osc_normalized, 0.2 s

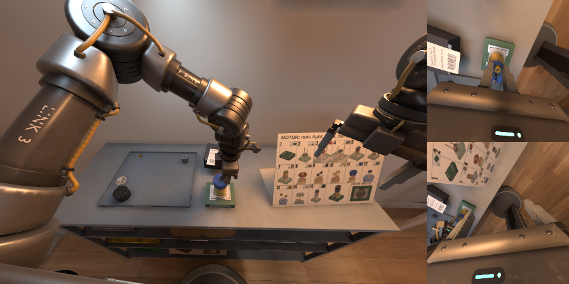R 360 -267 339, 0 0 -100, -64 -77 0, 110. L 433 -9 145, 0 0 -100, -100 -8 0, 20. Base. Camera 134 8 589, 73 8 -68, 11 -99 0

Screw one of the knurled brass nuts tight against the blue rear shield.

[0.000, 0.000, 0.000, 0.000, 0.000, 0.000, -1.00, 0.018, 0.003, 0.000, 0.000, 0.002, 0.676, 0.63, 0.000, 0.000, 0.000]
